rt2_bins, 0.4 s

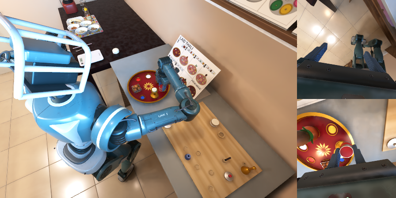R 490 -202 121, 0 0 -100, -53 -85 0, 36. L 247 329 238, 0 0 -100, 0 -100 0, 110. Base. Camera -62 -446 848, 48 31 -82, 52 -85 -1

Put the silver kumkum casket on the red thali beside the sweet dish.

0 146 202 126 128 128 128 193 128 128 128 128 128 128 0 128 128 128
